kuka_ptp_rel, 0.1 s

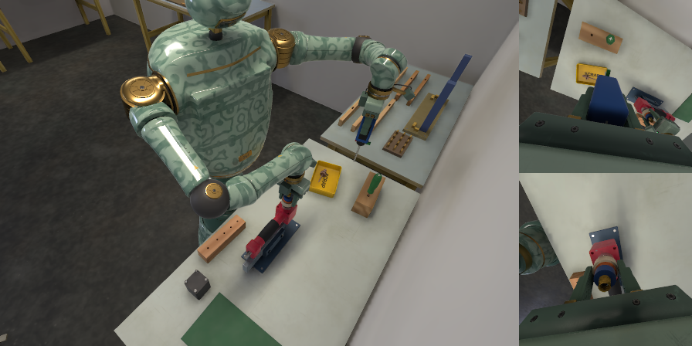R joints 74 8 -97 99 -141 101 -39, 342 27 192, -1 -1 -100, 99 17 -1, 42. L joints 79 64 -62 117 -139 134 24, 393 314 392, 2 0 -100, 39 -92 0, 42. Torso joints 464. Base. Camera 682 -433 968, -48 45 -75, 67 74 2

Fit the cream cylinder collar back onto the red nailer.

R: PTP_REL {A1 -0.27, A2 -0.09, A3 -0.17, A4 -0.36, A5 -0.12, A6 -0.32, A7 -0.03}
R: GRIP(37.4)
L: GRIP(31.5)
